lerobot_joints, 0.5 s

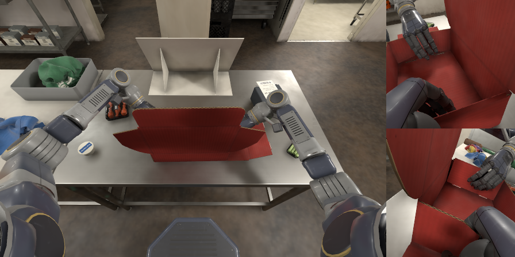R joints 44 44 -63 70 90 -94 -67, 434 -133 21, -30 21 -93, 5 98 21, 0, tips 16 44 122, 21 57 127, 4 56 126, -12 87 122, -28 94 107. L joints 34 63 -76 56 105 -97 -59, 451 143 50, -50 0 -87, 0 100 0, 19, tips 16 -34 123, 21 -66 124, 4 -69 124, -12 -71 121, -28 -68 109. Torso joints 514. Base. Head 0 55. Camera 103 0 605, 57 0 -82, 0 -100 0
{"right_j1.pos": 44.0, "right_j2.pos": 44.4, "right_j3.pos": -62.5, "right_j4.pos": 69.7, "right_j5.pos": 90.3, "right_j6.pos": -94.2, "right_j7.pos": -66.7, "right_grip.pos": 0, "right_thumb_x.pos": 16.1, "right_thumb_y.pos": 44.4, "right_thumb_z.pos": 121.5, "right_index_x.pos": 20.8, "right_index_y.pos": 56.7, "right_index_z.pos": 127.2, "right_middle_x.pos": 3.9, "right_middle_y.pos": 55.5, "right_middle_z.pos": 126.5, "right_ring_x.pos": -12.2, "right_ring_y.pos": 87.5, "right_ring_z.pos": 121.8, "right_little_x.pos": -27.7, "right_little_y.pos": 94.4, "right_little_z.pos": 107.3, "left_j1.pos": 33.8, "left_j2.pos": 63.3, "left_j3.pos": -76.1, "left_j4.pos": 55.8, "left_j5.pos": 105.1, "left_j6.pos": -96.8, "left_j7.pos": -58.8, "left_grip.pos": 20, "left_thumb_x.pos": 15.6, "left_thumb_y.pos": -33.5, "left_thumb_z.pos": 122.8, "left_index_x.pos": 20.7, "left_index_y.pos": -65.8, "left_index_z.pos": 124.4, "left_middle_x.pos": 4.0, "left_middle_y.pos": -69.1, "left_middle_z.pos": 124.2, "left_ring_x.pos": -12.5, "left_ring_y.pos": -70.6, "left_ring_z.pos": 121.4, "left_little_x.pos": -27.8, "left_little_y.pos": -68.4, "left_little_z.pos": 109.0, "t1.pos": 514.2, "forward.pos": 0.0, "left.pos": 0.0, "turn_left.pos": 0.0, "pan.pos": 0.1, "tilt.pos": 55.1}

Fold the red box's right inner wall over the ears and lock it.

{"right_j1.pos": 43.4, "right_j2.pos": 44.2, "right_j3.pos": -62.9, "right_j4.pos": 68.0, "right_j5.pos": 89.9, "right_j6.pos": -94.1, "right_j7.pos": -67.0, "right_grip.pos": 0, "right_thumb_x.pos": 17.2, "right_thumb_y.pos": 57.2, "right_thumb_z.pos": 116.2, "right_index_x.pos": 20.3, "right_index_y.pos": 47.5, "right_index_z.pos": 124.3, "right_middle_x.pos": 4.3, "right_middle_y.pos": 46.5, "right_middle_z.pos": 122.6, "right_ring_x.pos": -12.1, "right_ring_y.pos": 87.7, "right_ring_z.pos": 121.8, "right_little_x.pos": -27.6, "right_little_y.pos": 94.6, "right_little_z.pos": 107.3, "left_j1.pos": 33.9, "left_j2.pos": 63.2, "left_j3.pos": -75.8, "left_j4.pos": 55.5, "left_j5.pos": 105.1, "left_j6.pos": -96.9, "left_j7.pos": -58.9, "left_grip.pos": 0, "left_thumb_x.pos": 19.1, "left_thumb_y.pos": -63.7, "left_thumb_z.pos": 109.4, "left_index_x.pos": 20.4, "left_index_y.pos": -46.9, "left_index_z.pos": 118.8, "left_middle_x.pos": 4.8, "left_middle_y.pos": -58.6, "left_middle_z.pos": 121.6, "left_ring_x.pos": -12.1, "left_ring_y.pos": -65.5, "left_ring_z.pos": 120.4, "left_little_x.pos": -27.2, "left_little_y.pos": -65.5, "left_little_z.pos": 109.0, "t1.pos": 513.4, "forward.pos": 0.2, "left.pos": 0.0, "turn_left.pos": 0.0, "pan.pos": 0.1, "tilt.pos": 55.0}
